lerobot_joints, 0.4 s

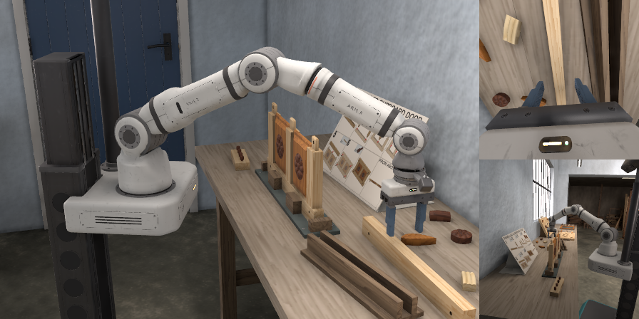R joints 17 57 59 0 64 52, 735 -203 104, 0 1 -100, -93 -37 0, 62. Torso joints 499. Base. Camera 544 -1542 739, -13 93 -33, 99 13 -2
{"j1.pos": 16.9, "j2.pos": 57.1, "j3.pos": 58.7, "j4.pos": 0.4, "j5.pos": 64.4, "j6.pos": 51.5, "grip.pos": 56, "t1.pos": 499.0, "forward.pos": 0.0, "left.pos": 0.0, "turn_left.pos": 0.0}

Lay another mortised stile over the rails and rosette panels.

{"j1.pos": 18.9, "j2.pos": 64.0, "j3.pos": 51.7, "j4.pos": 0.5, "j5.pos": 63.8, "j6.pos": 49.0, "grip.pos": 40, "t1.pos": 499.0, "forward.pos": 0.1, "left.pos": 0.0, "turn_left.pos": 0.0}
